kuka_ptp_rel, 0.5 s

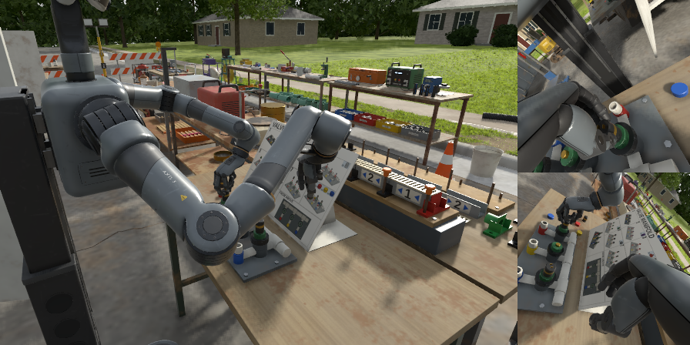R joints 17 55 1 111 87 -88 -35, 524 -299 277, 0 0 -100, 42 91 0, 37, tips 16 20 123, 26 74 124, 6 74 125, -13 40 66. L joints 70 42 -79 92 115 -89 -111, 456 80 136, 0 0 -100, 98 17 0, 18, tips 19 -31 123, 25 -66 125, 6 -66 124, -13 -41 60. Torso joints 769. Base. Camera -14 -903 665, 49 78 -39, 85 -53 0

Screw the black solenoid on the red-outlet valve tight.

R: PTP_REL {A1 0.14, A2 -0.03, A3 -0.17, A4 0.04, A5 -0.10, A6 0.01, A7 0.15}
R: GRIP(37.6)
L: PTP_REL {A1 2.06, A2 -5.75, A3 -2.44, A4 -1.29, A5 -6.38, A6 -9.50, A7 -16.71}
L: GRIP(1.3)
L: SET_thumb({thumb_x -3.1, thumb_y 0.3, thumb_z -0.5})
L: SET_index({index_x -0.5, index_y 1.1, index_z -0.9})
L: SET_ring({ring_x -0.1, ring_y -1.0, ring_z -3.3})
